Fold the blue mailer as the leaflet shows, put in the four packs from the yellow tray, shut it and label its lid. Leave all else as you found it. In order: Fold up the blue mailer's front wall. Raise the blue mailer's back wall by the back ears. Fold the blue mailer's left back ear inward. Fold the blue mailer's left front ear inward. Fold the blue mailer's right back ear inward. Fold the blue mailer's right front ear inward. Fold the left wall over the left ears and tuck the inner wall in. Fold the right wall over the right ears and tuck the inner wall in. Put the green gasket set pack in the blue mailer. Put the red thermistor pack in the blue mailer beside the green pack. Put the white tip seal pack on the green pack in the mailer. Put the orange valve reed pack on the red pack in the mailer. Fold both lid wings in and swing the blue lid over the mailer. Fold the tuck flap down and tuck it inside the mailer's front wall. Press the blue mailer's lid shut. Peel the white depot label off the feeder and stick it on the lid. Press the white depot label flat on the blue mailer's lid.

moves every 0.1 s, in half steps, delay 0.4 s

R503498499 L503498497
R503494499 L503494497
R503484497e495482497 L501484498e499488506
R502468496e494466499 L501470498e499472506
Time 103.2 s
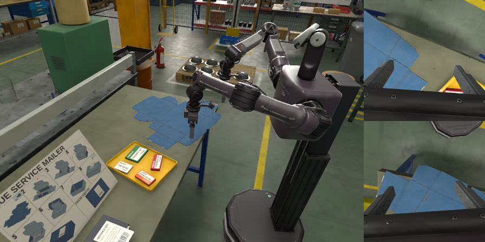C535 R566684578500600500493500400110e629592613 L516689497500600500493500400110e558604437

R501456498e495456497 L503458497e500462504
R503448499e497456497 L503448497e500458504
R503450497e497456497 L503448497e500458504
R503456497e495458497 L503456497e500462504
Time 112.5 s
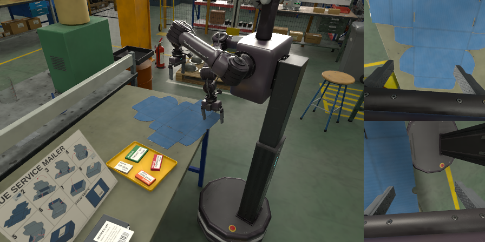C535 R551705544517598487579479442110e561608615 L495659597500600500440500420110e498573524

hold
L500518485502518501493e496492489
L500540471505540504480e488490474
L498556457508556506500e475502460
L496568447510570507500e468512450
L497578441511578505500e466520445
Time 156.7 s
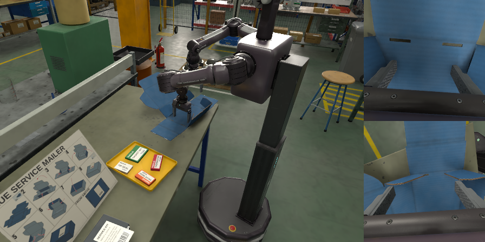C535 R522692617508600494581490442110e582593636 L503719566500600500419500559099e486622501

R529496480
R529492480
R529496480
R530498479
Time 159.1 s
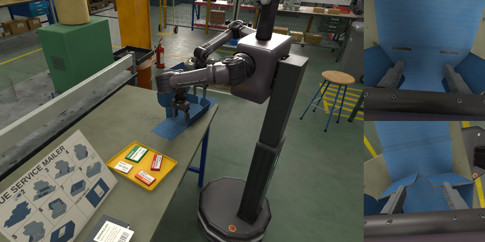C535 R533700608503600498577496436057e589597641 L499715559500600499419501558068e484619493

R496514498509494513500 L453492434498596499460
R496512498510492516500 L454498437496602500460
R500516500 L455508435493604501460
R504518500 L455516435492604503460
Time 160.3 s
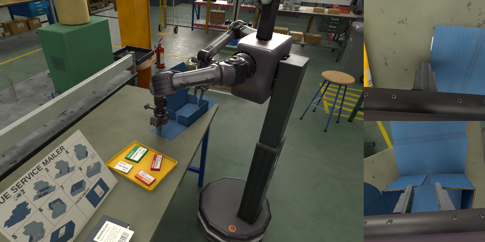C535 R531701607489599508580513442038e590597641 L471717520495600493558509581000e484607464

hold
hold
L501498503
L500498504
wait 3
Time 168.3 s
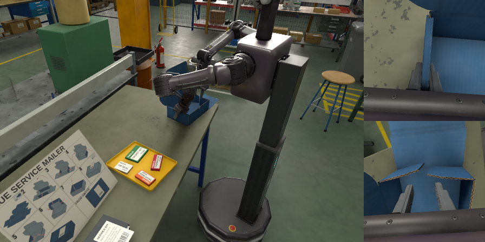C535 R531701607490599507581512442039e590597641 L494714563465591522559503581009e484619487

L494516493490498513500
L494518493489498515500
R502490501494500493500 L497518497490498511500
R505478504491500487508 L497520497494498508505
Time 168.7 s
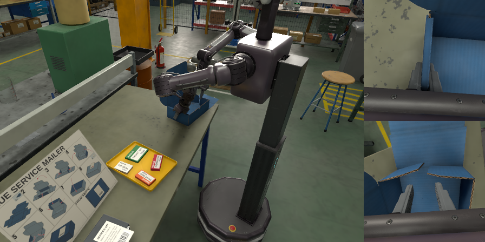C535 R531701607490599507581512442039e590597641 L494714563466591523559502581009e484619487

R512478521491500487500 L499524497
R523488535493500490517 L499522497
R531504543496500494500 L498524499
R529518542499500497521 L497526501
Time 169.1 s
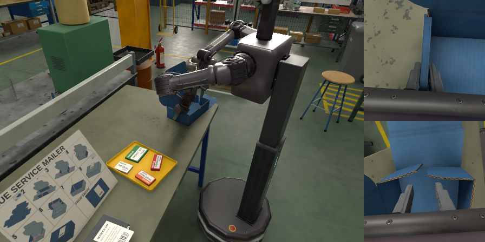C535 R531699607493600504581508442039e589596641 L494715562462591518559508581018e484620491

R518540528 L497528501
R508556512e496524500 L497530501
R491544491e477518494 L497526501
R475522469 L495520502507496510500
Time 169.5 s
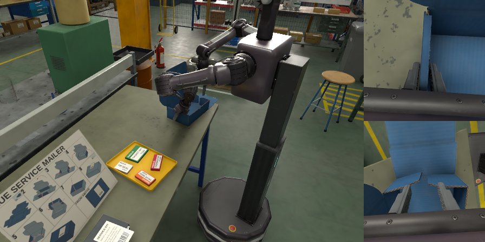C535 R536698615500600500581500442061e596596644 L494716562463592516559510580018e484621491

R468510459 L491510505508496510500
R469506457500500500512 L488498508510496511500
R467504458 L490492508512498508500
R467502458499500502528 L495488506512498503497
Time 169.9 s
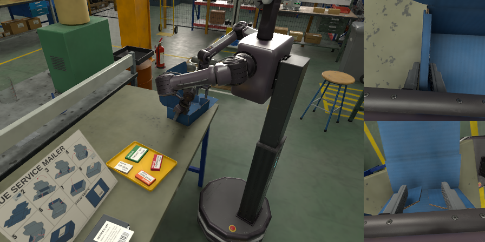C535 R536708616500600500581500442062e592600642 L494716562465592515559509580018e484621491

R472500461
R479498468 L505492498
R491498482
hold
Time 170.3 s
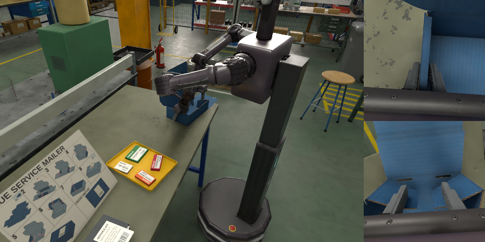C535 R529709607500600500581500442062e583603638 L493715563463591520558506581018e484620488

R504500502 L502500501500500500497
hold
L500500500500500500497
R504502502501500498497
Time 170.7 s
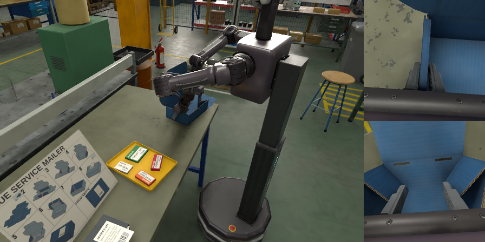C535 R525709601499600500581500442080e580603635 L493714563462590521557504582015e484620488

R511502510
R523502522500500500500e516492512
R542500544500500500497
R553496558500498500500
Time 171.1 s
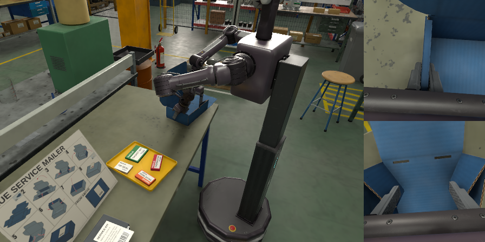C535 R525709601499600500581500442089e580603635 L493714563463590522558503582010e484619487

R558494565500486500497
R559490567499468502500
R553490566500440500497e559470525
R547494561500416500500e548484516
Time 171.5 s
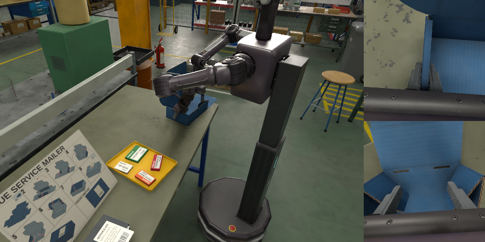C535 R531709608500600500581500442083e588601641 L492714563463590523558503582010e484619487

R542498557501406498497e550500516
R544504558502404496500e545510512
R545510560504404495497e536512508
R546516559506404492500e528512506
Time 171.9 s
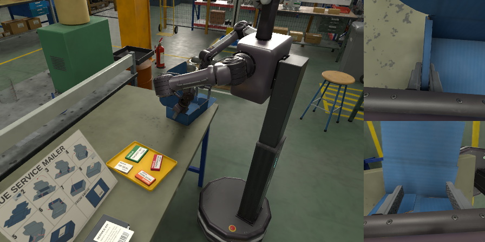C535 R543707623500600500596500473077e602597646 L493714563463590523557503582010e484619487

R541520554506412492497e522516504 Le501502507
R537528548503422493500e521520503 Le501502507
R528534535503450495497
R514534517503480499500
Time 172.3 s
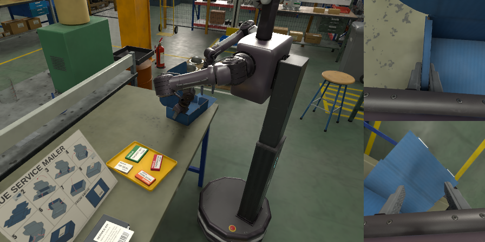C535 R552709636502600502590497544071e612599649 L493714563463590523558503582010e484620487

R506522505502494501497e498516499
Re498512499 Le500496515
R502498496500500500497
hold
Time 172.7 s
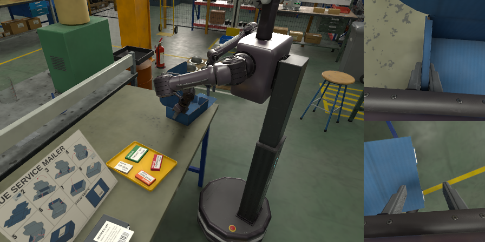C535 R559715645505600506560492580065e615601649 L493714563463590523558503582010e484620486

R501500498500500500497
hold
R501498498500500500497 L500502496
L499502493
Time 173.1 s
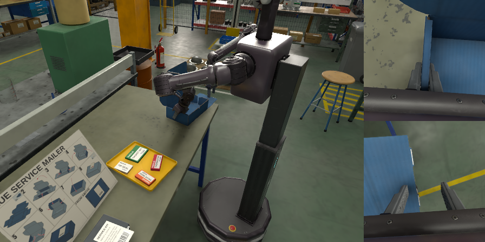C535 R560718646505600507558492581059e615603649 L493714563463590523558503582010e484619487

R501498498500500500497 L497502492
L498502495
R500498496500500500497
hold
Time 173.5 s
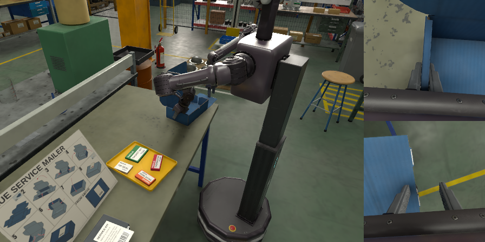C535 R560718646505600507558492581053e615604649 L493714563463590523557503582010e484619487

R501498498500500500497
hold
R501498498500500500497
hold
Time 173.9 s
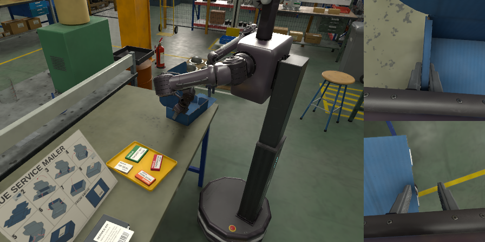C535 R560718646505600506558492581047e615604649 L493714563463590523557503582010e484619486

R501498498502500501497
hold
R501500498500500500497
hold
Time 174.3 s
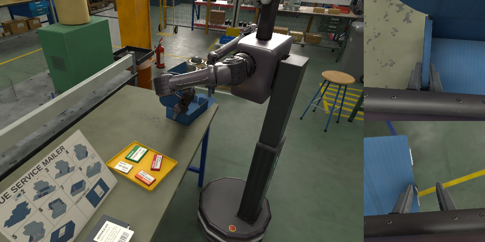C535 R560718646505600506558492581041e615603649 L493714563463590523557503582010e484619486

R501498498500500500497
hold
R501498498500500500497
hold
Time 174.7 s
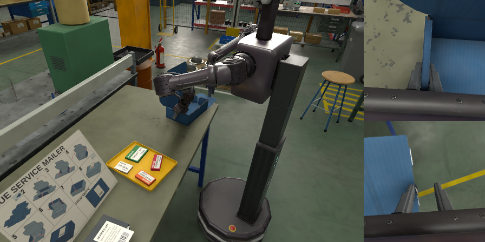C535 R560718646505600507558492581035e615604649 L493714563463590523557503582010e484619486

R501498498500500500497
hold
R501498498500500500497
hold
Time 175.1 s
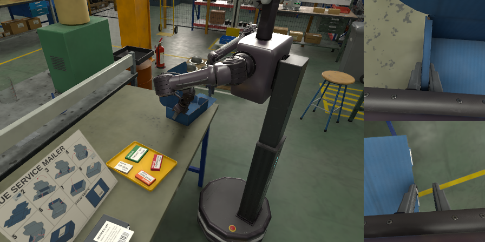C535 R560718646505600507558492581029e615604649 L493714563463590523557503582010e484619486

R501500498500500500497
hold
R502498496500500500497
hold
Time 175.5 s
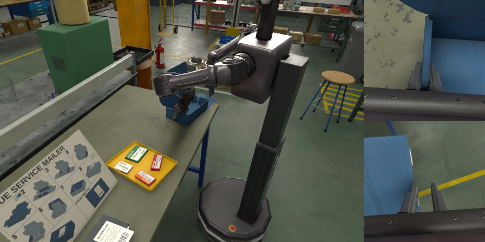C535 R560718646505600506558492581023e615603649 L493714563463590523557503582010e484619486

R501498498500500500497
hold
R499498497502500501497
hold
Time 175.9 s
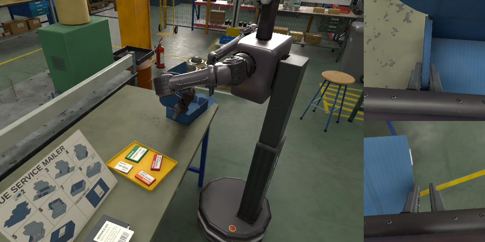C535 R560718646505600506558492581017e616604649 L493714563463590523557503582010e484619486

R501498498500500500497
hold
R501498498500500500497
hold
